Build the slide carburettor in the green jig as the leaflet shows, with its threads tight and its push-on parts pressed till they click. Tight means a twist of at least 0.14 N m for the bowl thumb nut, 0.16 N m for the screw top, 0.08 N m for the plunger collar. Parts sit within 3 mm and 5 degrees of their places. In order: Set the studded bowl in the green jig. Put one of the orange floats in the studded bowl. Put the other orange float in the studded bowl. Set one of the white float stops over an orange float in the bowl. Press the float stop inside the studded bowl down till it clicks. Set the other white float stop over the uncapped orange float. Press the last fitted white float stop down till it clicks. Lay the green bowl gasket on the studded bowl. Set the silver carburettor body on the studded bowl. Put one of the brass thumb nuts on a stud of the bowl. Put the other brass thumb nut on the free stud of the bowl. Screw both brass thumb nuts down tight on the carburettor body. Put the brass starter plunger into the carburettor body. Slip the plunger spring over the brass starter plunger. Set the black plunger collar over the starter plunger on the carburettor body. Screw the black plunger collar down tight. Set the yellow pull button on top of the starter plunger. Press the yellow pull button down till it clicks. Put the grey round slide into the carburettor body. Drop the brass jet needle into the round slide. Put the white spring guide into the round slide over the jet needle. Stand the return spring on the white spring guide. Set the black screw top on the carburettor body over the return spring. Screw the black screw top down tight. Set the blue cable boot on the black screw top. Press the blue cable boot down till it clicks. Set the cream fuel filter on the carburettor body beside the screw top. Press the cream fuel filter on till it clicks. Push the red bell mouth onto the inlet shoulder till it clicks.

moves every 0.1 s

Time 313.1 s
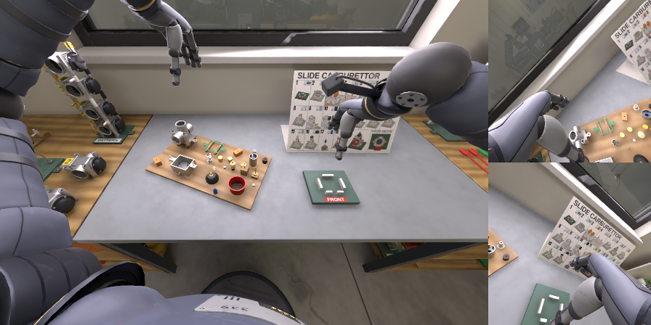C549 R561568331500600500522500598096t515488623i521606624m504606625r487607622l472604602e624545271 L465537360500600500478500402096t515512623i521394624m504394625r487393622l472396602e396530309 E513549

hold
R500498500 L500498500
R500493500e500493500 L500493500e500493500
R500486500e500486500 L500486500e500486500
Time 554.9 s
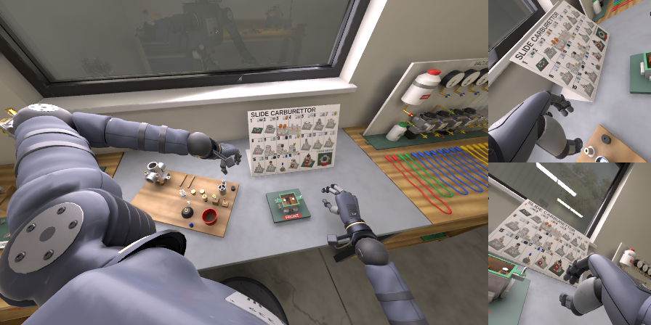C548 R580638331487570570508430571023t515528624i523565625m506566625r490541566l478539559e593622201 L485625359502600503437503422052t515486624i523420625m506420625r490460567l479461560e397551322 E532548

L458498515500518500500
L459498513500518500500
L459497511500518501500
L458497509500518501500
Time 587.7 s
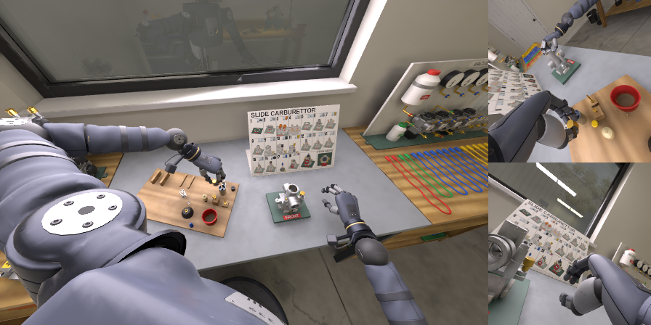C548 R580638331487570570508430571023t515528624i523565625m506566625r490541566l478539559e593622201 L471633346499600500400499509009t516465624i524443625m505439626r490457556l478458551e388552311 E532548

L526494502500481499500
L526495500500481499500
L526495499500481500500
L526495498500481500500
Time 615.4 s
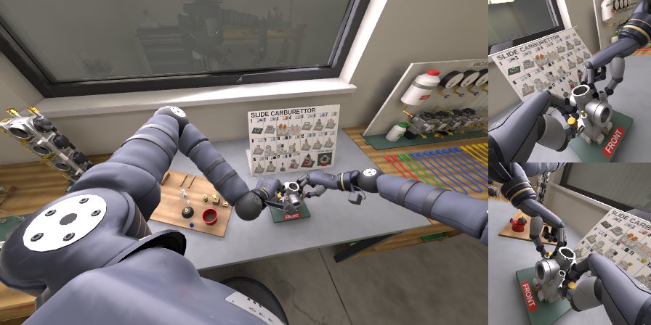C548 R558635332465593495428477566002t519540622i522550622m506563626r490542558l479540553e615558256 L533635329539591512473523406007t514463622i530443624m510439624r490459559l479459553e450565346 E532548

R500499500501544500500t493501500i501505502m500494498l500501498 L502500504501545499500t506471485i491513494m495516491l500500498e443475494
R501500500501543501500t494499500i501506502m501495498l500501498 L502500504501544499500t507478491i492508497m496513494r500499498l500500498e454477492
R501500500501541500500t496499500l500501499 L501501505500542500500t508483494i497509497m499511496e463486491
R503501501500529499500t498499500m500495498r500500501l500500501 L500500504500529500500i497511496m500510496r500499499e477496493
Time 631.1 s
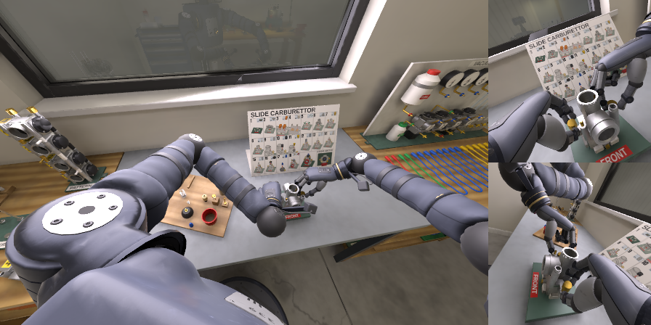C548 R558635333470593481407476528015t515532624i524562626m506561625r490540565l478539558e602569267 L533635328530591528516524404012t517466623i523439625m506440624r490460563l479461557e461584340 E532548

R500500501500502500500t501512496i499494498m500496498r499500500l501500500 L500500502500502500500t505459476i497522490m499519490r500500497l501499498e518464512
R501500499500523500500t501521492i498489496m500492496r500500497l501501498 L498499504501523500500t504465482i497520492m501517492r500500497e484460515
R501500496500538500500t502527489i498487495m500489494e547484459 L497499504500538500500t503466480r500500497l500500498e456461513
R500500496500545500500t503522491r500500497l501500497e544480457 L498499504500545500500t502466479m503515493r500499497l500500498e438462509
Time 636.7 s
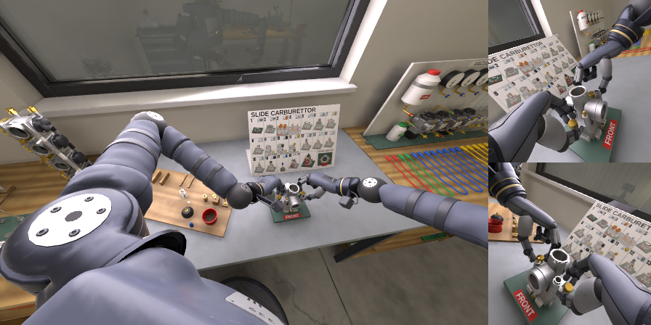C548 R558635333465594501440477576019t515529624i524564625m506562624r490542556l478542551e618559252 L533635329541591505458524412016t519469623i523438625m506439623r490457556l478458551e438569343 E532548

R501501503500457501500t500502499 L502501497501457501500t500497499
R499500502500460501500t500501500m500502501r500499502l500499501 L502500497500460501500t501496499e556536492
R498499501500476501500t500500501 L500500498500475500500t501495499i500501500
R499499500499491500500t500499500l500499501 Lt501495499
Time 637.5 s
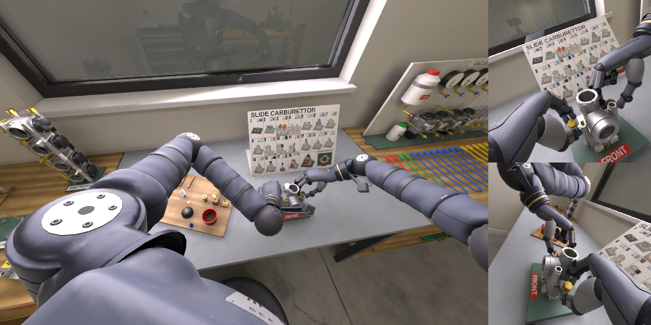C548 R558635333468593482409476535019t515530624i524564625m506563625r490541561l478541554e605567264 L533635328532591525508524403015t519468623i523438625m506439623r490457556l478458551e458583340 E532548

R500500500500495500500t500503501i500496500m501497500r500500505 L500500500500495500500t496500501r500503510l501503508
R499500500500487500500r500500504l501499504 L501501498500487500500t499479493i499510497m500508497r500502508l501503507e521506496
R499501500500488500500t501508498i499497499m500496499 L501501498500488500500t503460479i497521491m499520490r500500503l501501502e534481505
R500501500500507500500t503523491i498490496m499490495r500500498l501501498 L500500502500507500500t506453469i496526487m499524486r500500497l501499498e512462513
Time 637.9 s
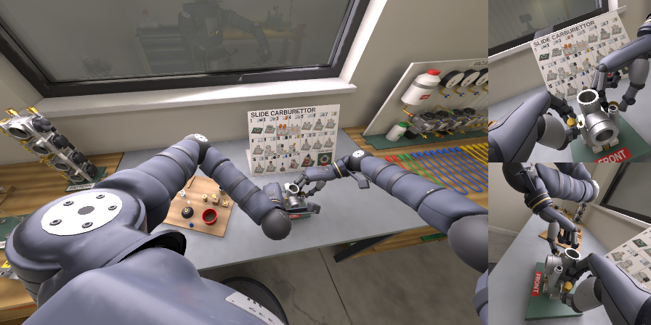C548 R558635332471593479406476523015t515531625i524561625m507561625r490540566l479539559e600568268 L534635327529591529520524405011t517464623i523438625m506439624r490459564l479461558e466581340 E532548

R501501498500527500500t504534484i498485494m499485492r500500497 L499500504500527501500t506458474i496525488m499520489r500500497
R501500496500540500500i498484494l501500497 L498500504500539500500t505460476i496523490m500519490r500500497l501499498e453461513
R500500497500545500500t504534483i497482492m499483491r500500497l500500498 L498499505500544500500t503464480i495520491m501517492r500500497l500500498e440462508
R499499498500545500500t504533484i496483493r500500497l500500498 L499499505500545500500t501469484i495514494m502514495l500500498e438464502
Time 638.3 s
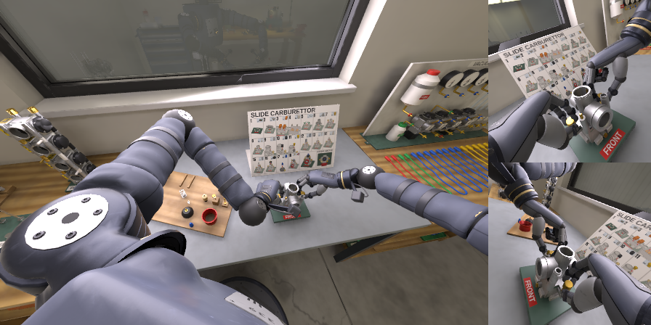C548 R558636332465593495428477566010t515535623i524560624m507560624r490540563l479539556e616563254 L533635328539591512473524407003t519462622i527445623m503441622r490459560l479460554e451565346 E532548

R497499498501543500500t504529487i497485494m499485493l500500498 L500499505500544499500t499476489i495507497m502510497r500499497l500500498e446468496
R496499498501541501500t503525489i497487495m499488494r500500497l501501498 L500500505500543499500t499483493i496505498m502507498l500499498e451480491
R496499498501540502500t503522491i498489496m499490495l501501498 L501500504500542499500t498489496i497503499m502505499r500499498l500499498e460490490
R498499498500530501500t503518493i498491497m499491496r500501497l500501498e487472516 L501499504500531499500t497494498i498499500m501502500r500499498e477496493
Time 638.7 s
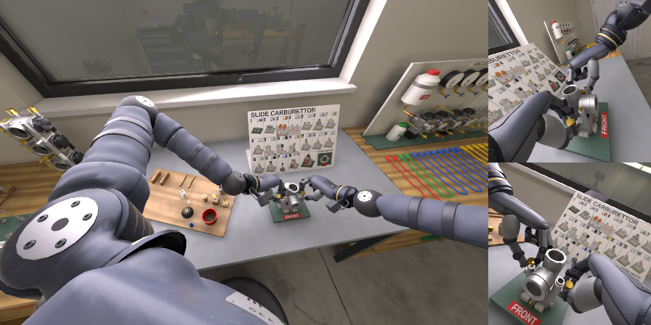C548 R558635332468593517479475595011t514535623i523560624m505560624r490540559l479540554e617546254 L533635329538591487424523439007t520463623i524442624m505440623r490458557l478459552e431556343 E532548

R500500499500515500500t504516494i499492497l500500498 L501499503500515499500t496496499i499500500m501501501l500499499
Rt503515495r500501498l500501498 L501499501r499499499
Ri498492497m500492496 Lt497491497i499504499m501503499
R500499500t502511497i498494498m500494498r500501499l500501499 Lt497486495i499506498m500505498
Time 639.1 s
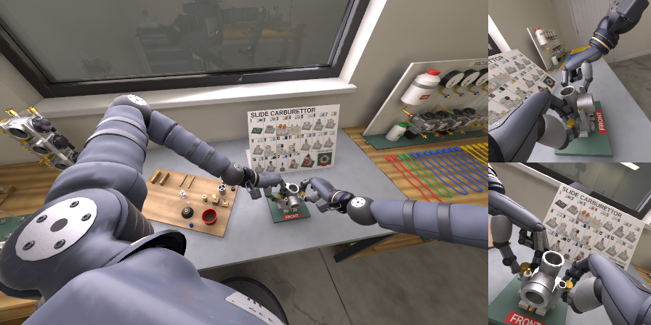C548 R558636332470593521491476597011t515534623i524560625m505560624r490541557l479541551e616544255 L533635329537591482417524449011t519466624i523441625m506440625r490458556l478458551e429555342 E532548

Rt502513496 Lm500505497r500499500
R500499501500499500500t501510497i499495498m500495498 Lt498489497i499504499m500505498
R501499501500495500500t500503499i500498499m500499499 L500500500501496500500t500497500i500501500m500501500r500500499
R500499502500489500500t500499500i500501500m500501500r500499500 L500500499501489500500t500502500i500499500m500499500r500501500
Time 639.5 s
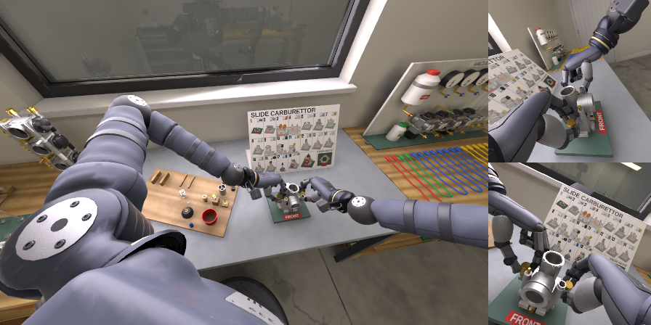C548 R558635332470593520488476596013t514533624i523561625m505560625r490542556l478542551e616544255 L533635329537591483418524447010t519465624i524441625m506439625r490457556l478458551e429556342 E532548

R499499503500476500500t500498500i500502500m500502500 L500500498500476500500t500503500i500497500m500498500e502522499
R500499503500464500500m500502500 L500500497500465500500t500504500i500496500m500496500
R503501502500459500500 L500501497500459500500t500503500i500497500
R504501502500458500500e490537508 L500500497501457500500e546536504
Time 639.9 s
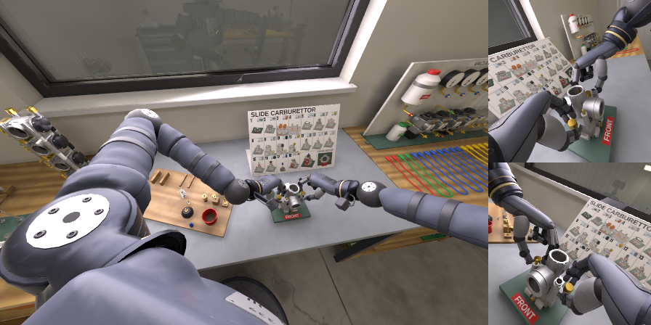C548 R557635332465593507453476585018t515530624i523562625m505562625r491541557l478542551e619557250 L533635329541591498443524421018t519469624i524437625m506436625r490458556l478458551e435567342 E532548

R502501503500457500500e477527524 L501501497500457500500
R499500503500456501500m500501500r500500501l500499501 L502500497500457500500t498501500i500499500m500499500r500501502l500501503
R498500501499466501500t500499500 L501500497501466501500t497502500i500498500r500501506
R498499500499483500500 L500500497501482501500r500501506l501503504e527515494
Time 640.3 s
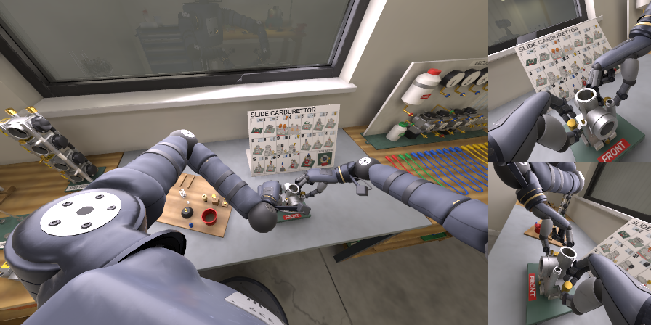C548 R558635333467593486413476542018t515530624i523563625m505563625r491541557l478541551e607567262 L533635328535591522500523403021t518471624i524436625m506435625r490459557l478459552e456582340 E532548

L500500499t498501500r500501503l501501504
R500499499500500500500 Lm500499500r500500502l500500503
Rr500500502l501500502 Lt499501500r500500502l500500503
R500500500i500501500m500501500r500500503l501499503 Lr500500502
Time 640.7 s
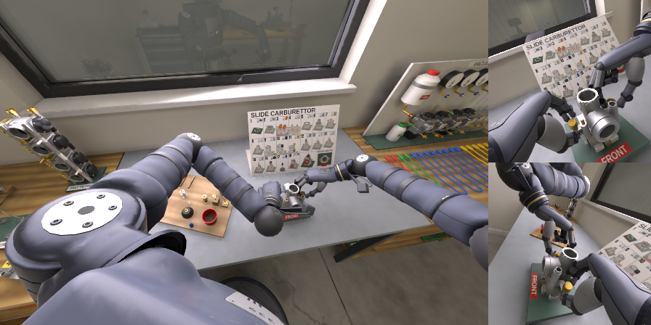C548 R558635333468593483410476535019t514530624i523563625m505563625r491541558l478540552e605567264 L533635328532591526508524403024t516472624i524434625m506434625r490460563l478460557e459583340 E532548

R500501500500499500500t501503501i500498501m501497501r499499508l501499507 L500500500500499500500t499497500i500503500m501504500r500500504l501501503
R499500500500492500500l500499506 L501499499500492500500t499496500i500504500r500500503
R499500501500484500500t500501500i500499500m501500500 L502500497499485500500i500504500m500504500e528498499
R499500501500493500500t501512496i499495498m500495497r500501500l500500501 L501500499500493500500t500496500i500504500m500503500e529474508
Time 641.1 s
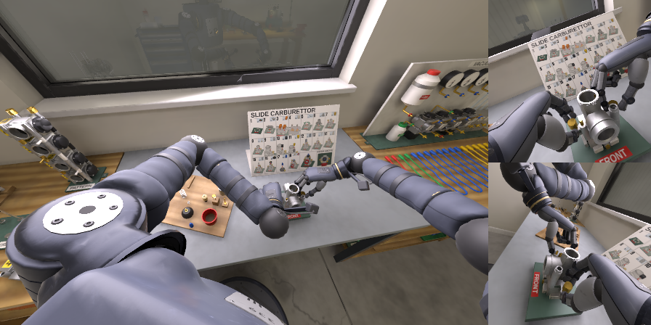C548 R558635333470593480407476528016t515530625i523562626m506561626r490540565l479539559e601568268 L533635328530591528516524404018t515470624i524437625m507437625r490460566l479461560e464584340 E532548

R500501500500514500500t502523491i499490496m499490495r500500497l500500497 L499500503501514500500t501496499i499502499m500502499l500500499e501461514
R502500497500532500500t503532487i498486495m499486494l501500497 L498500504500532500500t502479493i498510497m499509496r500500498l500500498
R501499496500542500500t504535483i497482493m499485493r500500497 L497500503500542500500t505463482i497517493m499516492r500500497l501500497
R500499497500545500500r500500497l501501498 L497499504500545500500t505460478i497518492m499518490
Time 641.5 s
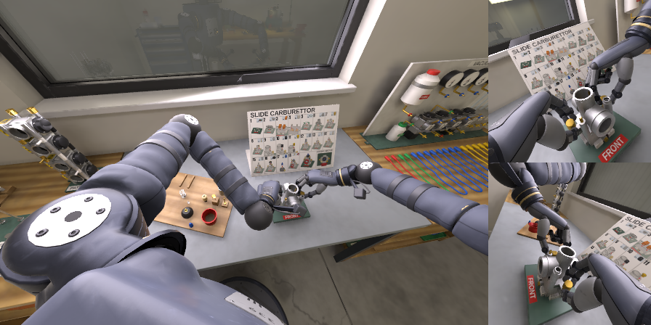C548 R558636332465593491421476557010t515535623i524561625m506559624r490540563l479539557e613565257 L533636328537591516484524404011t516466624i523441624m506440624r490460564l479461558e455568345 E532548

R499499498500544500500t504530486l501501498 L498498504500544500500t504462480i497518492m499518491r500500497l501499497
R498498498501542500500t503525490i497485495m500488495r500500497l500500498 L499498504500543499500t502466483i497516494m498518492r500500497
R497498498501542501500t502522491i498488496m500490496r500501497l500500498 L499499504500543499500t500469485i498514494m499515493l500500498e454480491
R498499499501539501500t502518494i499490497m501492497l500500498e485459519 L499499504500540500500t498475489i499511496m502510496r500500497l500500498e466488491
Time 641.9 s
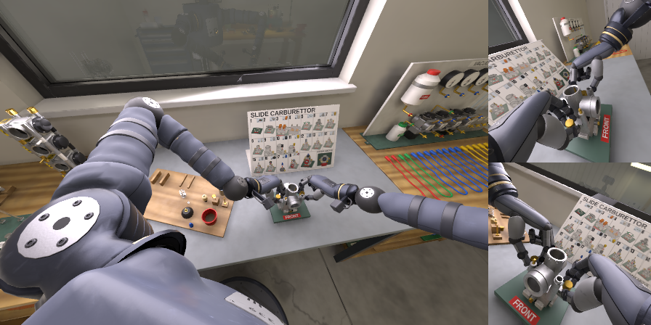C548 R558635332466593511463476590010t515535624i523561625m505559624r490540560l479540554e618549252 L533636328540591494436524427007t519465623i522443624m502443623r490460561l479460555e433557343 E532548

R500500499500525499500t502513496i499493497m501495498r500501498l500501498 L499498503501526499500t496481492i499507497m503506498l500500498
Rt501508497i499496498m501496498r500501498l500501498 L500498502501511499500t494487495i499504498m501505499r500499497l500499498
Rt500506499i499497499m500497499 Lt494492497i499503499m501503499r500499497l500499498
R500499500500500500500t500502499i499498499m500499499r500502499l500501499 Lt494495498i499502499m501503499l500499498
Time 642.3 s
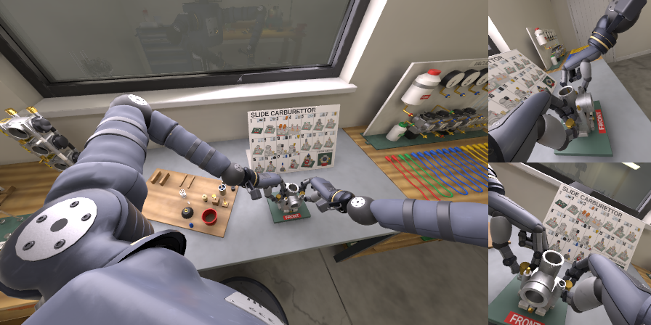C548 R558635331470593520491476597012t515534624i524561625m506560625r490541557l478541552e615543256 L533635328537591482417524450010t517466623i524442624m506440625r490459558l479460553e429555342 E532548

Rt500506498i499495498m500497498 Lr500499498
Rt501508497i499494498m500496498 Lt496491497m500506498l500499499
Rt501511497i499493498m500495498 Lt498484495i499506498m499509496r499498499
Rt502517495i498490497m500493498 Lt499478492i499509497m499513495
Rt502520493i498488496m499492496 Lt499477491i498510497m499514494
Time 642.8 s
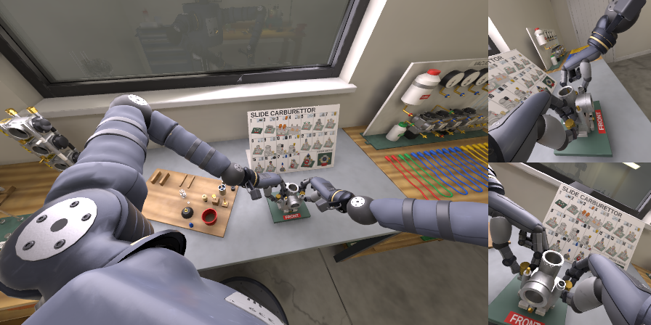C548 R558635332471593520491476597012t515534624i524561625m506560625r490543556l478542551e615542256 L533635328537591482417524450010t516465623i524442624m506439625r490457556l478458551e429555342 E532548

hold
Rt502517495i498490497m500493497 Lt498480492i498508497m500513494
R500498501t502515496m500494498r499500499 Lt498483494i499507498m501510496
Rt502514496i498491497 Lt497486495i500505498m501509496
Rt501512496i499493497m500495498 Lt497489496i500503498m500507497
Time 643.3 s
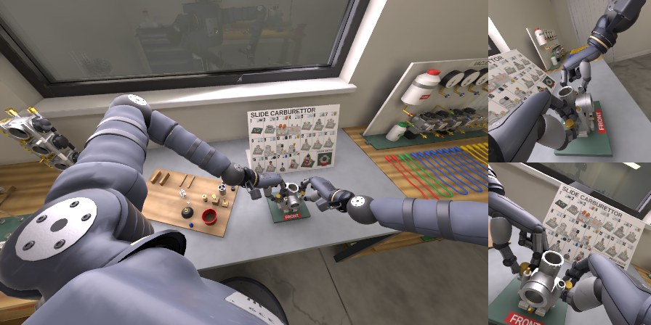C548 R558635332471593520491476597012t515533624i524561625m506559625r490543556l478542551e615542256 L533635328537591482417524450010t515466624i524443625m507439625r490457556l478458551e429555342 E532548

R500500500501498500500t501506498i499497499m500498499 L499500501500498500500t498494498i499502499m500504498
R500500500501494500500t500501500i500500501m501500500r501500500 L499499501500494500500t500499500i499500500m499501500
R499499502500484500500t500499500i500501500m500502500 L500499500501484499500t500501500i499499500m500499500
R499499503500470501500t500497500i500502500m500503500 L500500499501470500500t500502500i500498500m500498500e506528499
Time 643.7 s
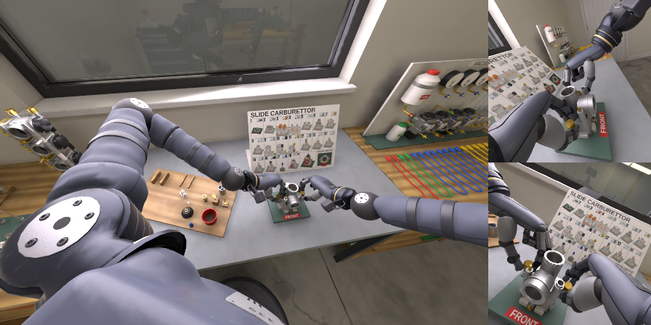C548 R557635332468593515475476594016t515531625i524562626m506561625r490543556l478542551e617545254 L533635329540591489427524436015t515469624i523440625m506438626r490457556l478458551e429557342 E532548

R500501503500461500500t500498499i500504499m500503499 L499500498500461500500t500503500i500497500m500496500
R504502502500459500500i500503500m500502500e499542498 L499501497500458500500t500504500i500495500m500496500r500501502l500501501e536536503
R503501502500458500500 L501500497501457500500t500504500i500495500r501503503l501503503
R500500503500455501500t500499500r500499502l500499501 L501500497501456500500t500502500i500495500r500502506l500501504e560540498
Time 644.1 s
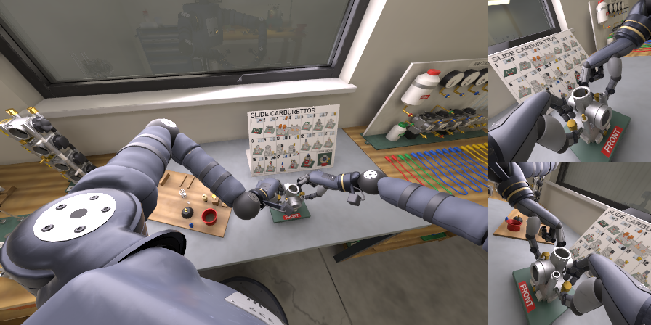C548 R558635332465594494425476562020t515529624i524565625m506564625r491543556l478542551e616561253 L533635328539591513477524406024t515473624i523435625m506434626r490459558l478460553e442573343 E532548

R498500502499457501500m500501500r500497503l500498504 L501500497500458500500i500498500r500501504l500501503
R498499501499473501500r500498506l500499503 L501500498500473501500l500499504
R498499500500490500500r499499504l501499505 L500500499501489501500r500500502l501501504
R499499498l501499504 Lr500500502l501501504
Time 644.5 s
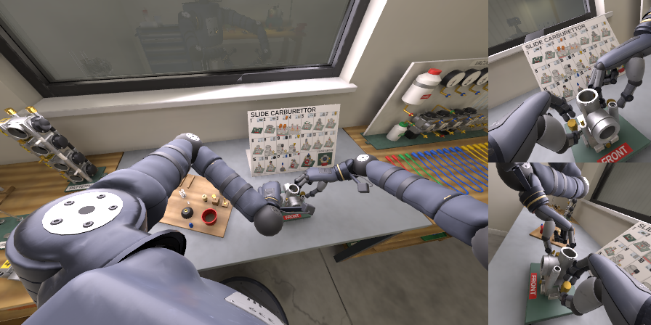C548 R558635332468593483410475535022t515529624i524565625m506564625r490540561l478540556e606567264 L533635328532591526508524403024t515473624i523433625m506433626r490460562l478461558e458583340 E532548

Rr500500502l501499504 Lr500500502
Rr500500502 Lr500500502
Rr500500502l500500502 Lr500500502
Rr500500502 Lr500500502
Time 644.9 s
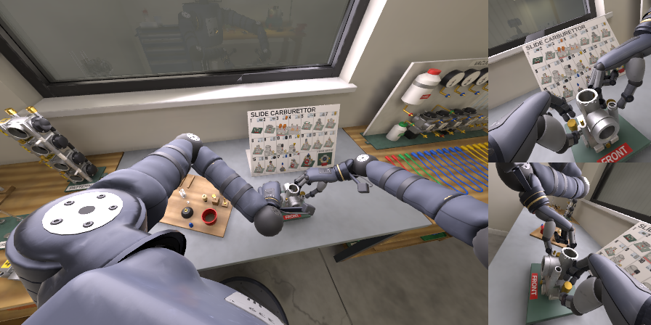C548 R558635332468593483410476535021t515528624i524565625m506564625r490540564l479539559e606566264 L533635328532591526508524403024t515473624i523433625m506433626r490460565l479461559e458584340 E532548

Rr500500502
hold
R500500500
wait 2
R499500500500491500500t500504500i500496500m500496500 L501500499500492500500t500496500i500503500m500506499
R499501501500483500500 L502500497499484500500e532494500
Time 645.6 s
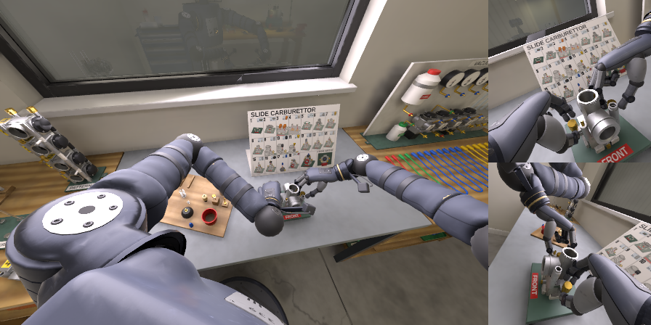C548 R558635332469593482408476531020t515529624i524564625m506564625r490540565l478539560e604567265 L533635328531591527512525404023t515472624i523434625m506435625r490460566l479461559e460585339 E532548

R499501501500494500500i500496500 L501500499499494500500t500496500i500503500m500505500e529470509
R501501499500516500500t500505499i500498499 L499499503501515500500t500497500i500504500m500499500e499460514
R502500497500533500500t502521492i498490496m500492496r500500498l501500498 L497500503500532500500t500501500i500501500m500499500
R500498496500542500500t504533484i497482492m499485492r500500497 L497500502500542500500t502478492i499509497m500510495r500500499l500499499e447462511
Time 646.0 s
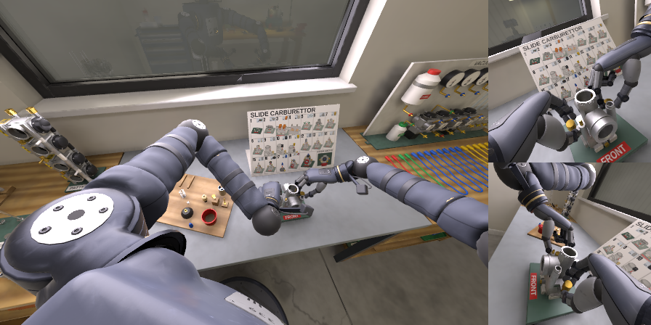C548 R558636332467593486414476544013t515534623i524561625m506561625r490540565l479539559e609566261 L533635328535591522498524403017t516470624i523438625m506438625r490460566l479461559e460572344 E532548

R500498496500545500500t504532484i497481492m499484491l501500497 L497500503500545500500t505460480i498517492m499520490r500500497l501500497
R499498497500544500500t505532484i497480492m499483491r500500497 L498499504500544500500t506454472i497521490m499523487
R497498498500543501500t505531485r500500497l501500497 L499498504500543500500t504457475i497518492m498521489r500500497l501499497
R496497498501542501500t505528487i495482493m500485493 L499498504500543500500t502459476m499521489r500500497l501500497e453483490
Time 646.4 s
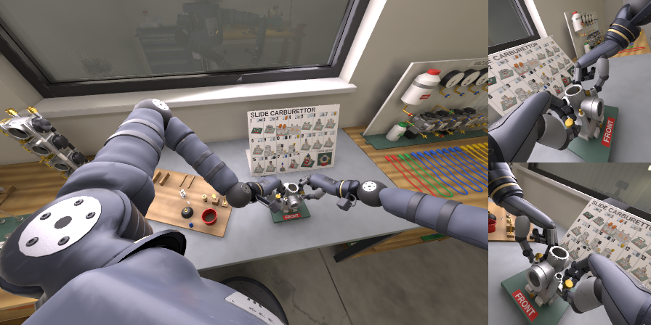C548 R558635332465593505451477584009t514536622i526560625m505559624r490540562l479539556e619554250 L533636328541591500447524419007t520464623i523443623m505441623r490460563l479461557e438558344 E532548

R497498498501538500500t505524490i495486495m501488495r500500497l500500498e485460519 L499498504500540499500t500464480i497515494m500519491l500500498e464492490
R499499498500523499500t505519493i496489496m501491496l500500498 L499498503500525498500t497468484i498511496m499514494r500500497l500500498
R501501499500509499500t505514495i498490496m501493497r500501497l500500498 L500498501t494475489i498508497m500511496l500500498
Rt504510497i498491497m500495498l500501498 Lt492484493i499505498m500507497r500499497l500499498
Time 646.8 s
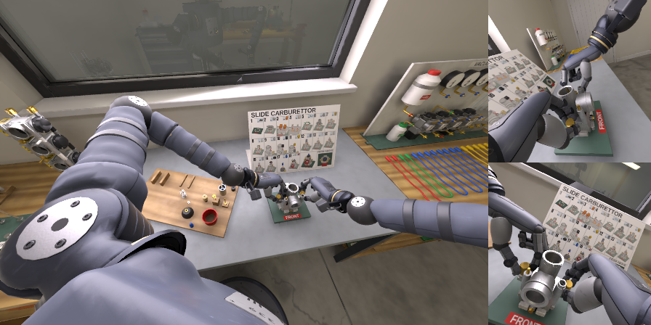C548 R558635331471593520491476597010t515536623i524561626m506560624r490540559l479539554e616543255 L533636328537591482417524450007t522463623i524442624m505442623r490460560l479461554e429556342 E532548

Rt503507498i499492497m500496498 Lt491490496i499502499m501505499r500499497l500499498
Rt502506499i498493498m500497499r499501499l500501499 L499499501500500500500t490493497i500500499m501503499
Rt502509497i498490496m501496498l500501499 L499499501t492495498i500498500m501504499r500499498l500499499
R499498501t502515495i497488495m500494497r500501499 Lt495491497i499500500m500507497l500499499
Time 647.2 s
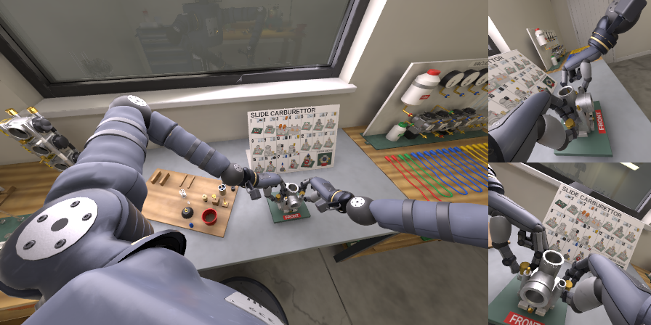C548 R558635332471593521492476597012t516534624i524561626m505559624r490541557l479540552e615543256 L533635328537591482417524450011t516466623i524441624m506439625r490459557l478459552e429556342 E532548

Rt502516494m500493497r500502499l500501499 Lt497485494i499504499m500511495r499498499
Rt503519493i498487495m500493497 Lt500475490i498509497m499515493
Rt503521492i498486495m500492497 Lt500473488i499511496m499516492
Rt503522491i497485494m500491496 Lt500472487m499517491
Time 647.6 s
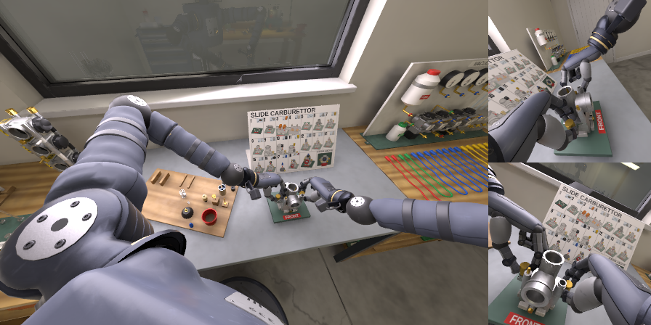C548 R558635332471593521491476597010t516534623i525561625m505558624r490543556l478542551e615543256 L533635328537591482417524450010t515465623i523442624m506439625r490457556l478459551e429556342 E532548

R499499500t503520492m500492496 Lt500473488m500517492
R499499500500497500500t501510497i498493498m500496498 L500499501500497500500t500487496i499504499m500508497
R500499501500493500500t500499500i501500500m501500500 L500499501500493500500t500501500i499499500m499500500
R499499502500482501500t500498500i501501500m500502500 L501499500501483500500t500502500i499497500m499499500e501515499
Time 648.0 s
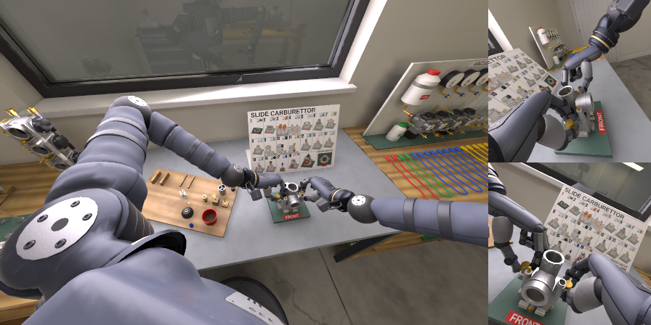C548 R558635332471594520488476596011t516534623i524561625m505558624r490543556l478542551e616544255 L533635328537591483418524447010t515466623i524443624m507439625r490457556l478459551e429556342 E532548

R499500503500469501500t500498500i500502500m500503500 L500500498501469500500t500503500i499496500m499497500
R501501502500461500500i500502500 L499501497500461500500i500496500m499497500
R504502502500459500500 L500501497500458500500
R503501503500457500500 L501501497500457500500e552538502
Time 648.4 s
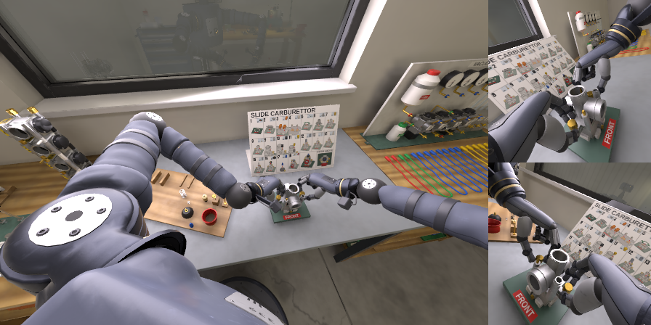C548 R558635333465594502441476577017t516530624i525563625m505561624r490543556l478542551e618559251 L533635329541591505456524413019t515470624i523437624m505436625r490457556l478459551e437569342 E532548

R500501503500455501500 L501501497500455500500i500501500
R498500502500459501500 L501500498501459501500e558537492
R497499501500475501500 L501500498501475501500
Rt499501499 L501499499501490500500t500499499i500501500
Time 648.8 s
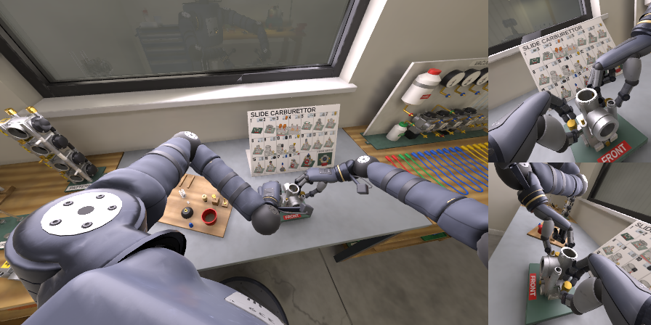C548 R558635332468593484410475536017t516531624i525564625m505561624r490543556l478542551e606567263 L533635328533591525506524403019t515470624i523438624m505435625r490457556l478459551e457583340 E532548

R499499499499498500500 L500500499500498500500
hold
R499500500
hold
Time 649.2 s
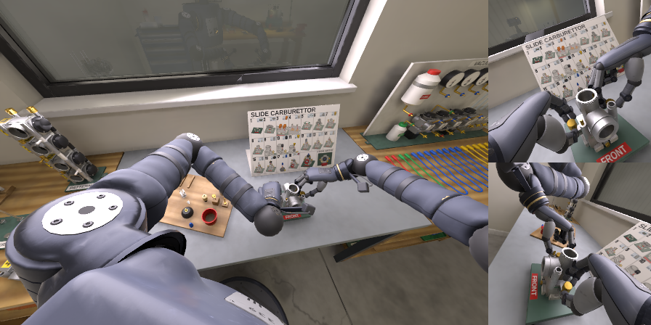C548 R558635332468593482410476535017t515531623i525563625m505561624r490543556l478542551e605567264 L533635328532591525508524403018t515470623i523438624m505435625r490457556l478459551e458583340 E532548

hold
R500500499 Lt500500501
Rt500502500
hold
L500499499
hold
Rt500499501i499499500m501501501r500499502l500499502 Li500496501m501501500r500501502l500501502
